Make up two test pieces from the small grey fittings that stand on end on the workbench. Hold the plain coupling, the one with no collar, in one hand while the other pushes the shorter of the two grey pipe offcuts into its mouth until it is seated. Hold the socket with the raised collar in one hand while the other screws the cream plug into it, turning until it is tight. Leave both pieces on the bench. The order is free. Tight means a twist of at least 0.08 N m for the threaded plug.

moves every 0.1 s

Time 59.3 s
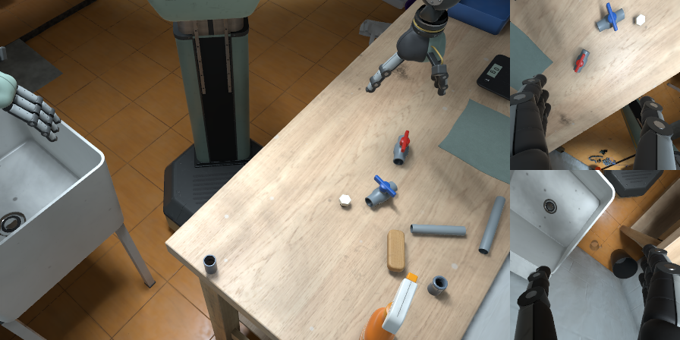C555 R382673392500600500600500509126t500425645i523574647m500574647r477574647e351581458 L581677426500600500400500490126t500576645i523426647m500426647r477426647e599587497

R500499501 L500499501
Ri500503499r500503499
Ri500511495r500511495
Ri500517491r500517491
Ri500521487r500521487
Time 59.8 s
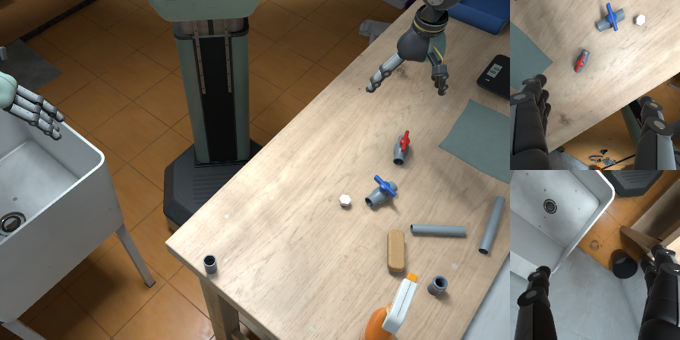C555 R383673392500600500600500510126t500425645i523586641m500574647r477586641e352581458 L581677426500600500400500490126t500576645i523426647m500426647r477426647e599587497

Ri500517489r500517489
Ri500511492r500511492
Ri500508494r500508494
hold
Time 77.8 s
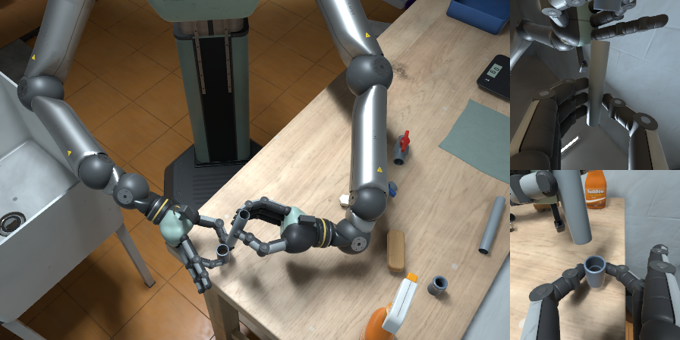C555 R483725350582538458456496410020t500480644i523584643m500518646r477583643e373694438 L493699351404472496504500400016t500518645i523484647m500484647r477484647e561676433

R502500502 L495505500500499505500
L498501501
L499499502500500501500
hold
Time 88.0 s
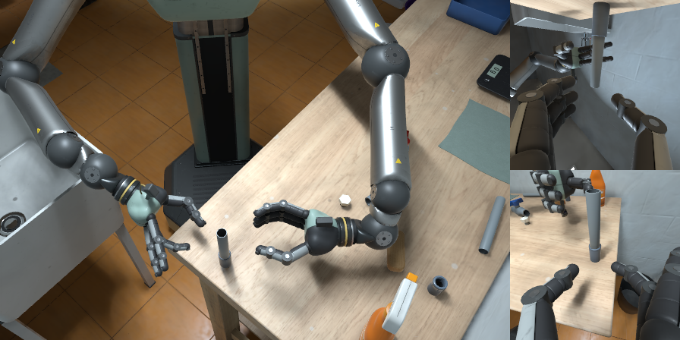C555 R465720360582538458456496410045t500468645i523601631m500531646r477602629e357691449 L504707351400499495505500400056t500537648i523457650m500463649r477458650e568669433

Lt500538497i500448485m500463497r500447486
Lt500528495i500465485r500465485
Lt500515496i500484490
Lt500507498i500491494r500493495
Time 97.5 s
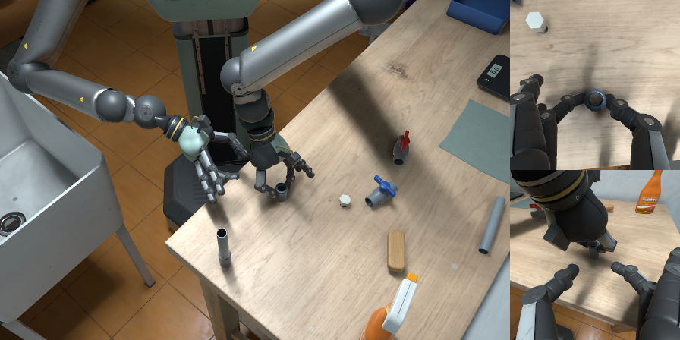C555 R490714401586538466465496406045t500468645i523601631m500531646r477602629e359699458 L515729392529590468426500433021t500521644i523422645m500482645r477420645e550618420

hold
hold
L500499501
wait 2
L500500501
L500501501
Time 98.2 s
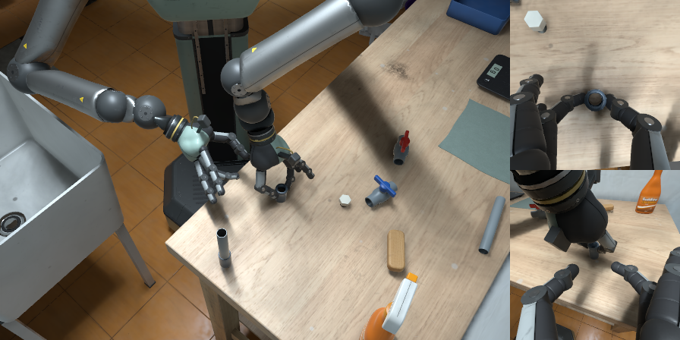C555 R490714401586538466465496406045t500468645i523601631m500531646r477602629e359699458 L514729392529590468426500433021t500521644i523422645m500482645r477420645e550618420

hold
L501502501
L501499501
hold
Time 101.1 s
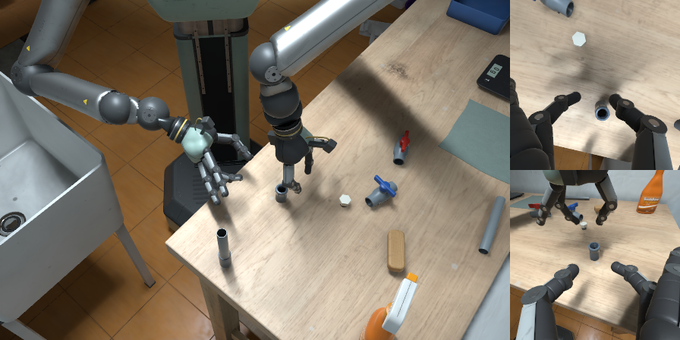C555 R492715401586538466465496406045t500468645i523601631m500531646r477602629e361700457 L528715391525596487459498409039t500529645i523398629m500472647r477397629e563608428

R511504497 L526493497502475509500
R512505498 L526496498502476509500
R512505498 L526497497501476509500
R512505497 L527499497500476509500
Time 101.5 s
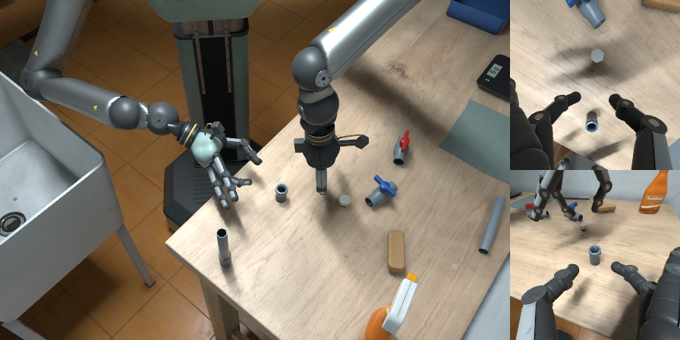C555 R497717399586538466465496406045t500468645i523601631m500531646r477602629e366703456 L539714389514599496495497400039t500529645i523398629m500472647r477397629e576611435

R512504497 L527502497499477509500
R512503498 L527506498499478508500e524510517
R510503498 L525509498499480507500e522512516
R507503498 L521509499498485506500e518515513
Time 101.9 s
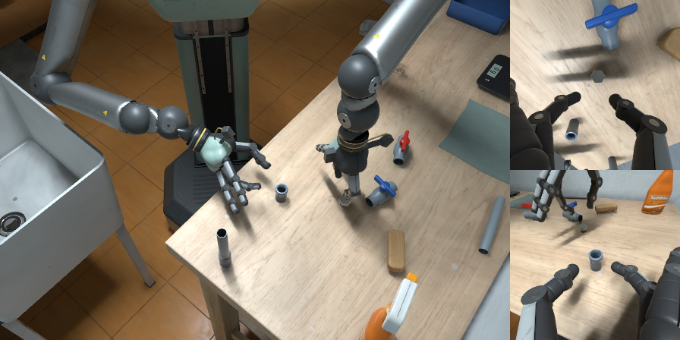C555 R502719398586538466465495406045t500468645i523601631m500531646r477602629e371705454 L551717388503600498527497404039t500529645i523398629m500472647r477397629e588616443

R504502499 L514507500498490504500e512512509
R502500500 L507503500499494502500e506508504
Le501503500
L499499501
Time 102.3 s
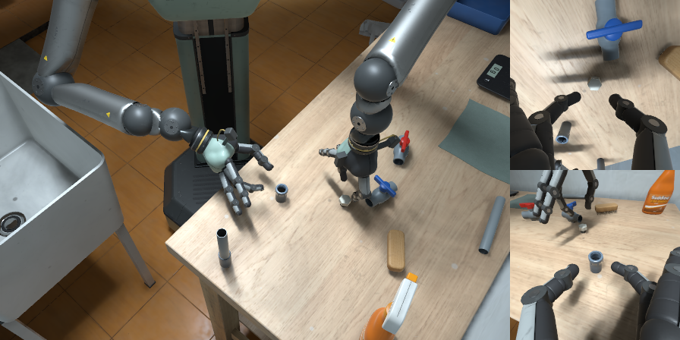C555 R503720397586538466465495406045t500468645i523601631m500531646r477602629e373705454 L554719388500600496535497406039t500529645i523398629m500472647r477397629e592619447

L499499501
hold
R501501501 L499501501
R503504500 L499504501501500500500
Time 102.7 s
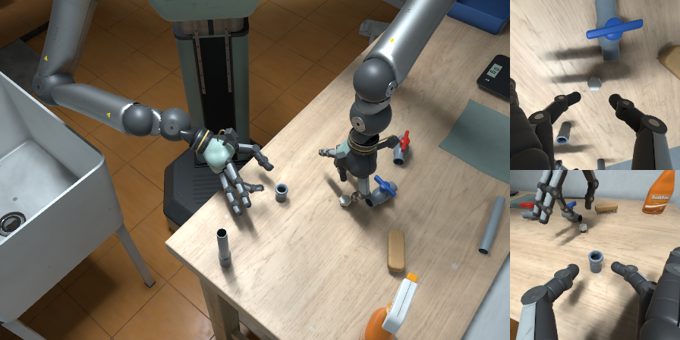C555 R504720397586538466465496406045t500468645i523601631m500531646r477602629e373705454 L553719388500600497534497406039t500529645i523398629m500472647r477397629e592619447

R506508498500499499500 L499509500
R509513496 L498516499502500500500
R512514495 L498519499502500500500
R513512495 L498517500501500500500
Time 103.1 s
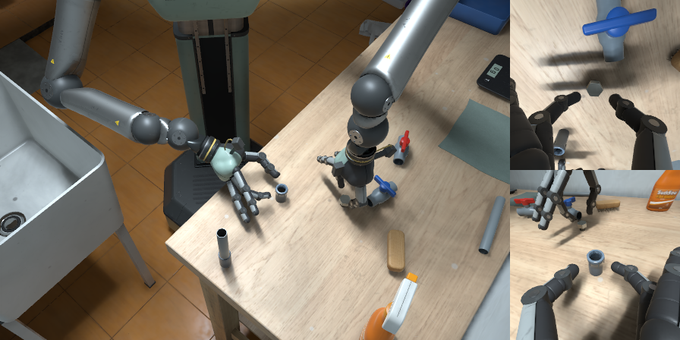C555 R508726395587537467466496406045t500468645i523601631m500531646r477602629e377707454 L553727387500600500534499406039t500529645i523398629m500472647r477397629e590622444

R513510496 L499515501
R511507497 L499513501500500500500
R509504498 L499510501
R506503498 L499506501
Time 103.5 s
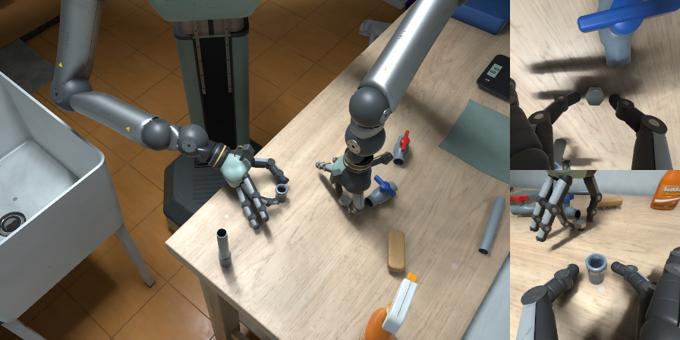C555 R514729393587537467466496406045t500468645i523601631m500531646r477602629e383709453 L553732387500600500534500406039t500529645i523398629m500472647r477397629e589626442

L499503501
R500500500
hold
R499499501
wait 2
Rt500502500i500502498m500498500 L500499501t500498500m500502500
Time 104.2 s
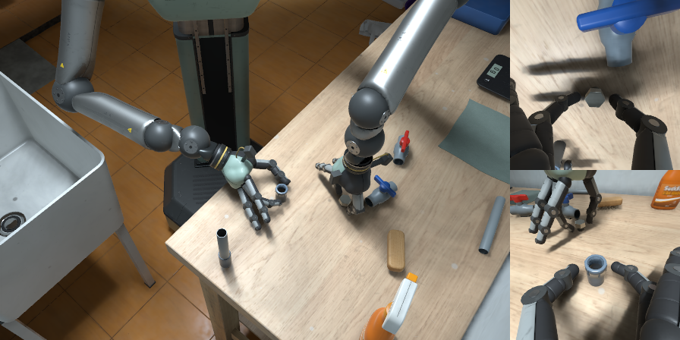C555 R514730393587537467466496406045t500468645i523601631m500531646r477602629e384709452 L553733387500600500534500406039t500529645i523398629m500472647r477397629e589626442

Rt500506500m500495500 Lt500495500m500505500
Rt500509500m500492500 Lt500492500m500508500
Rt500511500m500490500 Lt500489500m500511500
R498499500t500511500m500489500 Lt500497499m500505498r500501501
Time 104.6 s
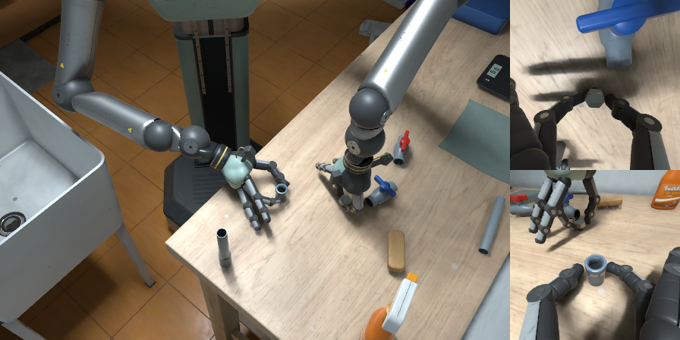C555 R514730393587537467466496406028t500476645i523600631m500522647r477602629e384709452 L553733387500600500534500406023t500521645i523398629m500481647r477397629e589626442

Rt500508498i500501499m500489497r500498502 Lt500487496i500503503m500519493r500505504
R499499501t500517493i500499501m500475489r500495504 Lt500478490i500505504m500532483r500506505
Rt500526487i500496503m500462478r500494505 Lt500472486i500506505m500539477r500506505
Rt500528486i500494505m500461477r500494505 Li500506505m500538478r500506505
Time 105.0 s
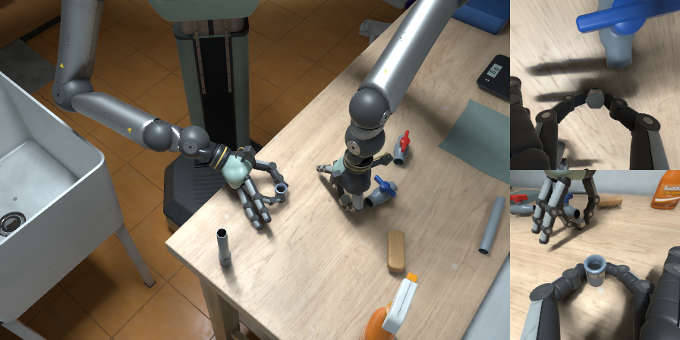C555 R514730393587537467466496406021t500480644i523597634m500519646r477598633e384709452 L553733387500600500534500406018t500519644i523403633m500483645r477403634e589626442

Rt500528486i500493505m500460477r500494505 Li500506505r500506505
R499498501i500493505r500493505 L499496501i500507505r500507505
Rt500527487i500494504r500493505 L499493501t500474488i500507504r500507504
R499496500i500494504r500493504 L499487501i500507504r500507504
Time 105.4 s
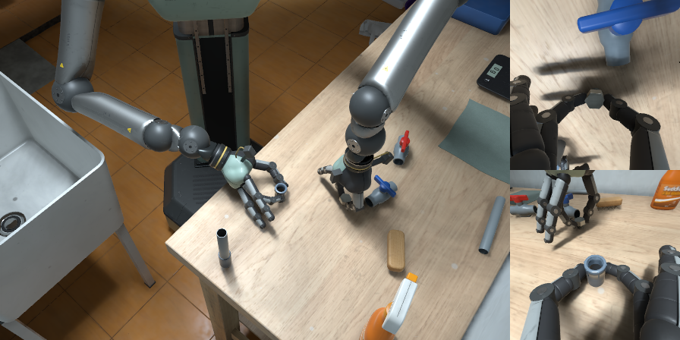C555 R514729393587537467466496406021t500480644i523590639m500519646r477590639e384709452 L553731387500600500534500406018t500519643i523411639m500483645r477411640e589626442

R499495500i500495503r500493504 L498482501500501500500i500507504r500507504
R499493501500499500500i500496502r500493504 L495474502500504500500i500507504r500507504
R499492501500498500500r500493504 L491468502500507500500i500507504r500507504
R499491500500497500500i500497502r500494503 L485467503500511500500i500507503e492479498
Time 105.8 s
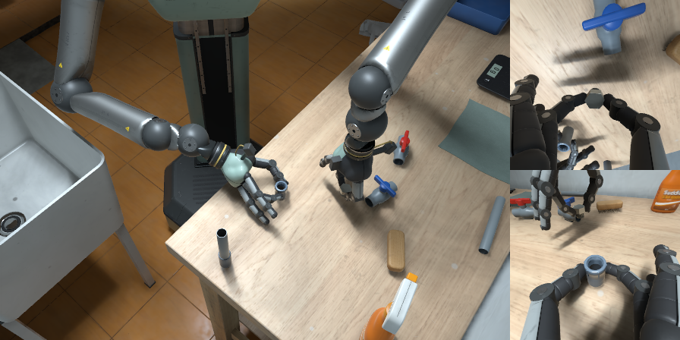C555 R514726392587537469468496405021t500480644i523585642m500519646r477582643e383708451 L551719387500600499527499404018t500519644i523418643m500483645r477419644e590620444

R499492500500495500500i500496502 L478471504501515500500e489481495
R499494500500493500500 L469478504500517500500e485486490
R499496499500492500500i500499501r500498501 L462487505500518500500
R499498500500491500500i500498501 L457494505500519500500
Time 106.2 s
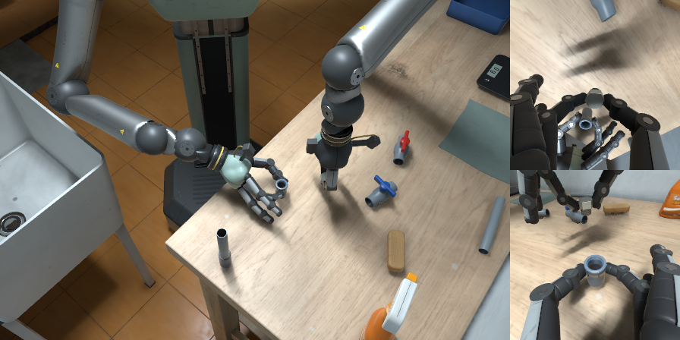C555 R514725392590537478478496403021t500480644i523582644m500519646r477579645e383705446 L537712389500600500501500400018t500519644i523423645m500483645r477421645e584613441

R499499500500490500500 L456498506500519500500
R499499500500490500500i500501499 L458500506500518500500
R499498500500491500500i500501499 L464502505500515500500
R500499500500492500500i500499500e502490485 L473503504500510500500
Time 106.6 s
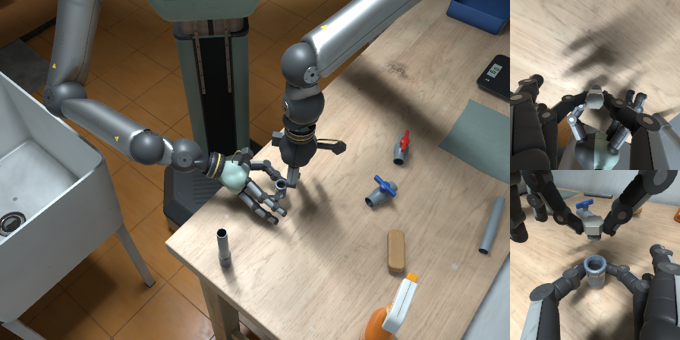C555 R514724392592538491492495400021t500480644i523581644m500519646r477578645e384702441 L520712390500600500476500403018t500519644i523423645m500483645r477421645e574612433

R500499500501493500500 L481503504500507501500
R499499500501495500500 L489502503500504501500
R500499501500497500500i500498501 L494501502500502500500
L497500501500501500500
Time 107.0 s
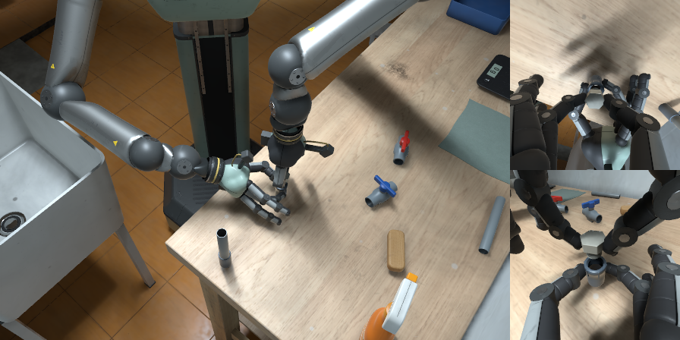C555 R514725392593538497498496400021t500480644i523579645m500519646r477578645e385699437 L515713391500600500471500404018t500519644i523423645m500483645r477421645e571613431

hold
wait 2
L500500501
L500501501
L499502501
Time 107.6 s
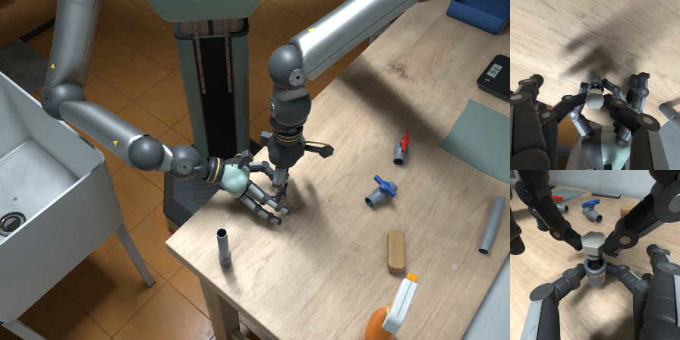C555 R514725392593538497498496400021t500480644i523578645m500519646r477578645e385699437 L515714391500600500471500404018t500519644i523423645m500483645r477421645e571613431

L499503501
L499504502
L499504502500500499500
L499504501
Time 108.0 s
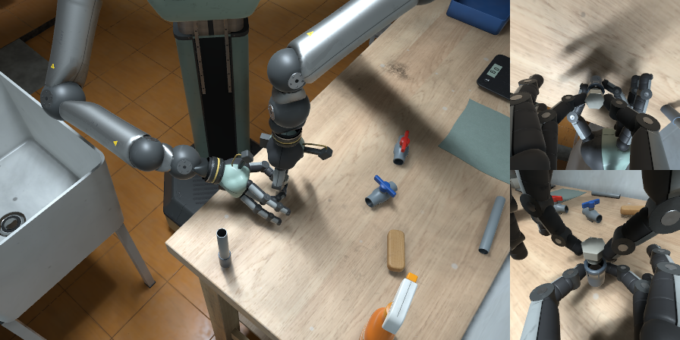C555 R514725392593538497498496400021t500480644i523578645m500519646r477578645e385699437 L515716391500600500471500404018t500519644i523423645m500483645r477421645e570614430

L499504501
L499504501e497500498
L500504501
L500503501
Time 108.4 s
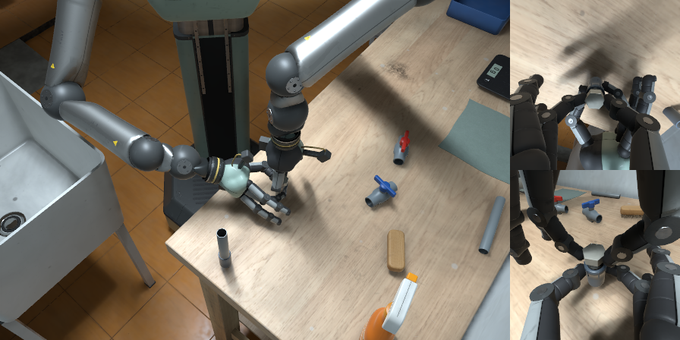C555 R514725392593538497498496400021t500480644i523578645m500519646r477578645e385699437 L515718391501600500471500404018t500519644i523423645m500483645r477421645e569615429

L500502502
L500501501
L500500501
hold
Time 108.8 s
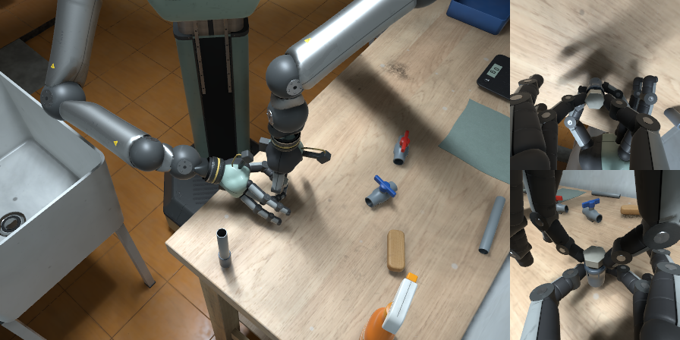C555 R514725392593538497498496400021t500480644i523578645m500519646r477578645e385699437 L515719391500600500471500404018t500519644i523423645m500483645r477421645e569615429

hold
R499498501 L500499501500501500500t500476489m500536480r500501500
L500499501500506500500
L500500501500524500500t500477490m500534482
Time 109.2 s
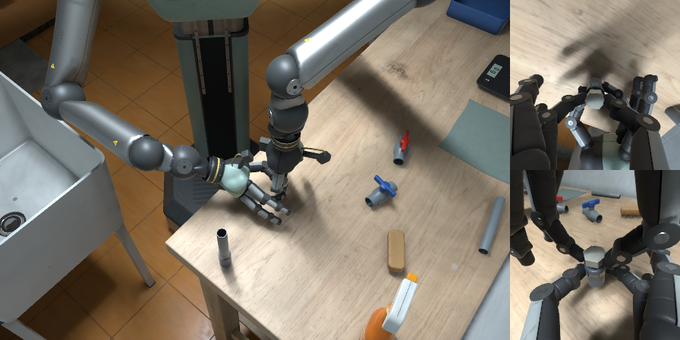C555 R514725392593538497498496400021t500480644i523578645m500519646r477578645e385699437 L515718391500600500467500405018t500519644i523423645m500483645r477422645e569615429

L500500502500543500500t500478490r500501500
L500500502500552500500m500533483e494490500
L500500501500554500500
L499500501500555500500
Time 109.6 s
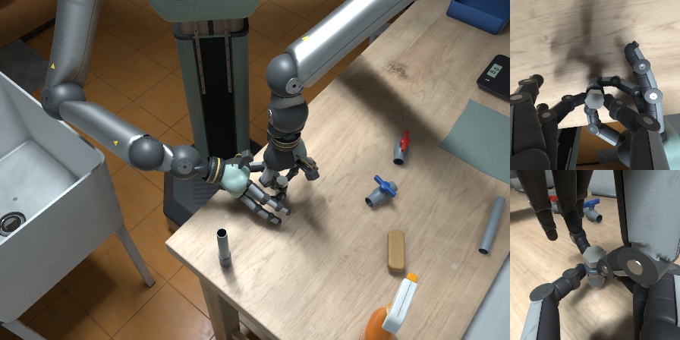C555 R514725392593538497498496400021t500480644i523578645m500519646r477578645e385699437 L515719391501600500413501450018t500519644i523423645m500483645r477423645e567611429

L499499501500555500500
L500500502500554500500e497497499
L500500501500550501500
L500500501500532501500
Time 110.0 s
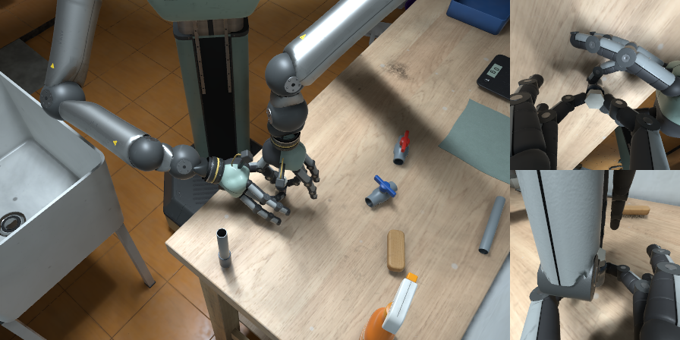C555 R514725392593538497498496400021t500480644i523578645m500519646r477578645e385699437 L515719391500600500404500528018t500519644i523423645m500483645r477423645e566608430

hold
Lt500479491
L499500501500500500500
hold
Lt500484494m500525489
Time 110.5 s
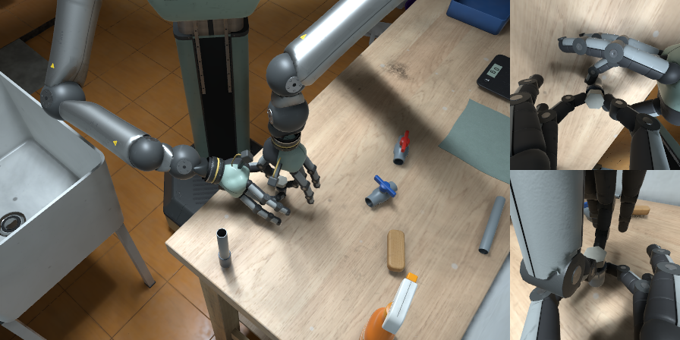C555 R514725392593538497498496400021t500480644i523578645m500519646r477578645e385699437 L515719391500600500407500537019t500519644i523423645m500483645r477423645e566608430

Lt500494498m500509497
L500500501500499500500t500501500m500500501
Lm500499500
L500500501500498500500t500501500
L500500501500493500500m500500499
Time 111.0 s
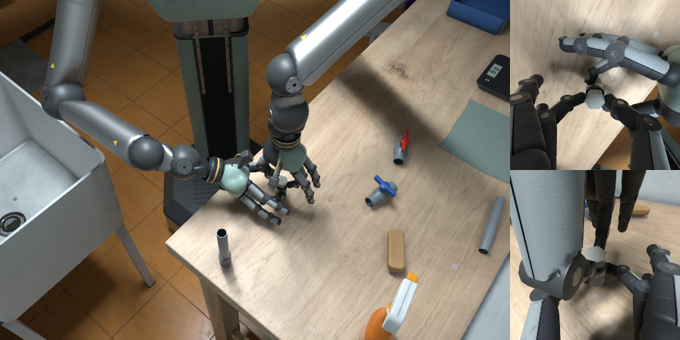C555 R514725392593538497498496400021t500480644i523578645m500519646r477578645e385699437 L515719391500600500407500536023t500521644i523423645m500480646r477423645e566608430

L500500501500486500500t500503500i500498499m500497500r500498499
L499499501500470500500t500504500m500496500
L500499501500454499500t500504500m500496500
L500499501500448499500i500492496r500492496
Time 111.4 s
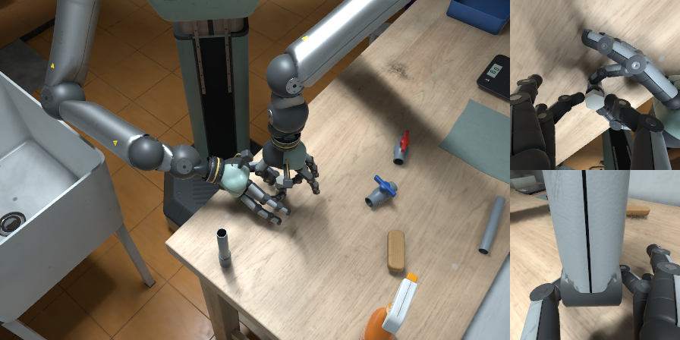C555 R514724392593538497498496400021t500480644i523578645m500519646r477578645e385699437 L515719391500600500400500493029t500524644i523421644m500477646r477421644e567611429

L500499501499446500500i500488493r500485492
L500499501499446500500t500501501i500487493m500499501r500484491
L500499501500447500500t500501501i500489493m500499501r500486491e502508499
L499500501500446500500t500501501i500491494r500491493
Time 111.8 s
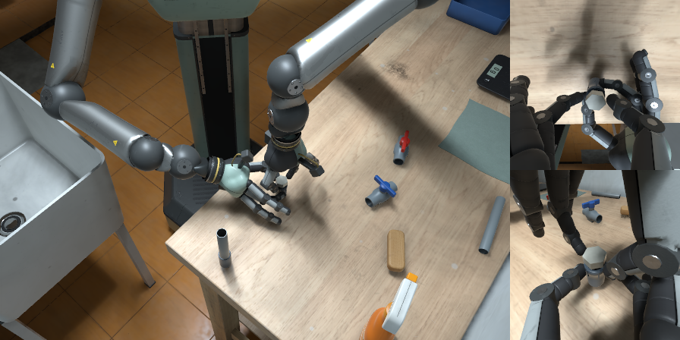C555 R514725392593538497498496400021t500480644i523578645m500519646r477578645e385699437 L515719391500600500437500422033t500526645i523408637m500475646r477405635e570616429

L499499501500446500500t500501500i500491494r500494495
L499499501500446500500t500501500i500493495r500497497
L500499501500449499500i500495496r500496496e497500498
L500500501500469499500
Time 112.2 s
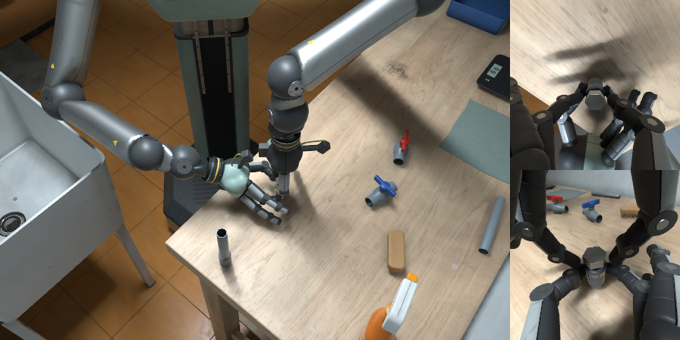C555 R514724392593538497498496400021t500480644i523578645m500519646r477578645e385699437 L515719391500600500512500401034t500527645i523398630m500475647r477401633e571619429

L500499501500489500500
Li500498498
hold
Lt500498500i500498498m500502500
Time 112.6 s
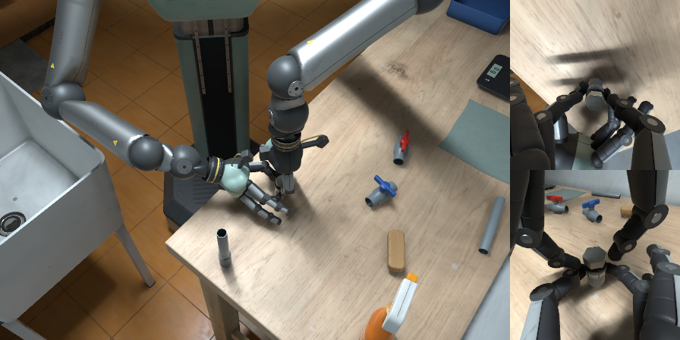C555 R514725392593538497498496400021t500480644i523578645m500519646r477578645e385699437 L515719391500600500521500402034t500527645i523399631m500475647r477402633e571619429

L499499501500501500500t500495500m500505500
L498499501500502500500m500505500
L498499501500506500500t500495500m500505500e496496499
L498499501500510500500t500495500m500505500
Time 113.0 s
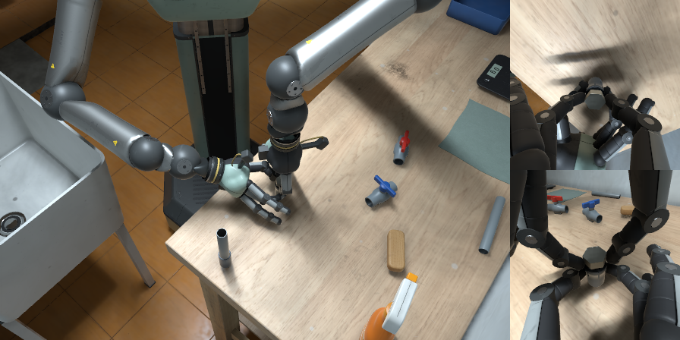C555 R514725392593538497498496400021t500480644i523578645m500519646r477578645e385699437 L514719391500600500515500401024t500522645i523400631m500480647r477402633e570618429

L499499501500512500500t500497500m500505499
L500499501500511500500t500490496i500500499m500517493r500498498
L500499501500507500500t500482492i500503502m500528486r500501501
L500499501499506500500t500481492i500506505m500528486r500504503
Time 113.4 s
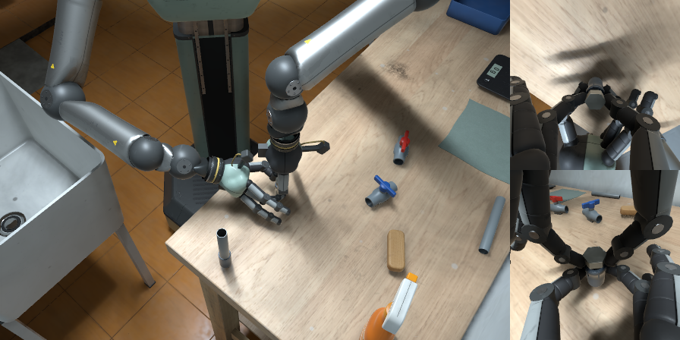C555 R514724392593538497498496400021t500480644i523578645m500519646r477578645e385699437 L514719391500600500501500400019t500520644i523404635m500483646r477403634e569617429

L499499501499522500500t500483493i500505504m500526488r500505504
L499499501500541500500t500482493i500504503m500527488r500506504
L500499501500551500500i500503502m500527487r500506504e493489499
L500499501500552500500i500503502
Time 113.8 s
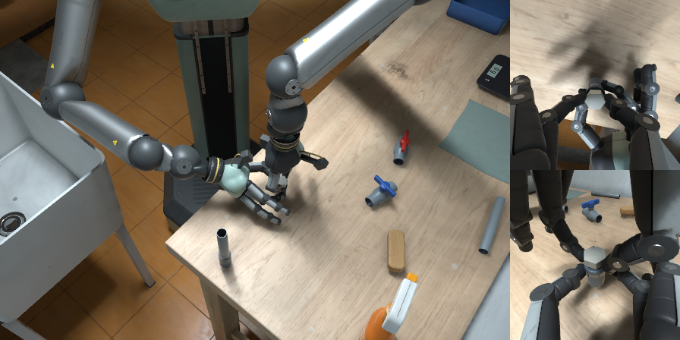C555 R514724392593538497498496400021t500480644i523578645m500519646r477578645e385699437 L514719391500600500444500417019t500519644i523410639m500483646r477410639e568614429

L499499501500552500500t500483493m500526488r500505503
L499499501500552500500i500502501m500525489r500505503
L500499501500551501500e494489501
L500499501500551501500t500484494i500503501r500504502
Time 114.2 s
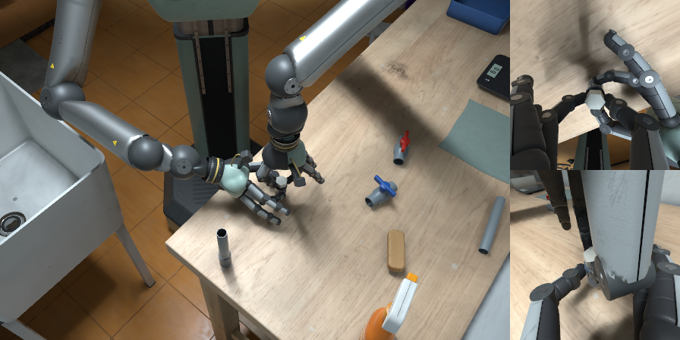C555 R514725392593538497498496400021t500480644i523578645m500519646r477578645e385699437 L514719391500600500402500482019t500519644i523412640m500483646r477415642e566609429

L499498501500552500500t500485494i500504502m500524489e498500499
L499498501500548500500i500505503r500503501
L499499501500530501500i500506503m500523490r500503501
L499499501
